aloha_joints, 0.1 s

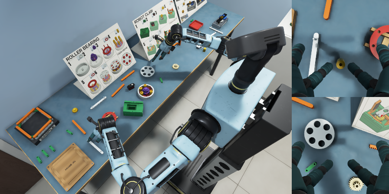R joints 47 44 -43 99 -126 84 -72, 571 -215 130, 38 14 -91, 34 -94 0, 112, tips 19 -66 131, 19 66 131, -19 21 131, -19 -21 131. L joints 11 72 -24 110 54 -66 130, 488 397 63, 40 7 -91, 16 -99 0, 112, tips 19 66 131, 19 -66 131, -19 -21 131, -19 21 131. Torso joints 699. Base. Camera 40 538 1030, 35 -41 -84, -76 -65 0
[0.195, 1.260, -0.412, 1.927, 0.946, -1.154, 2.265, 1.00, 0.019, 0.066, 0.131, 0.019, -0.066, 0.131, -0.019, -0.021, 0.131, -0.019, 0.021, 0.131, 0.821, 0.765, -0.757, 1.734, -2.194, 1.461, -1.254, 1.00, 0.019, -0.066, 0.131, 0.019, 0.066, 0.131, -0.019, 0.021, 0.131, -0.019, -0.021, 0.131, 0.699, 0.000, 0.000, 0.000]

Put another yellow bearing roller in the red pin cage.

[0.196, 1.259, -0.412, 1.930, 0.944, -1.157, 2.269, 1.00, 0.019, 0.066, 0.131, 0.019, -0.065, 0.131, -0.019, -0.022, 0.131, -0.019, 0.021, 0.131, 0.822, 0.764, -0.757, 1.733, -2.194, 1.462, -1.254, 1.00, 0.019, -0.066, 0.131, 0.019, 0.066, 0.131, -0.019, 0.022, 0.130, -0.019, -0.021, 0.130, 0.699, 0.000, 0.000, 0.000]
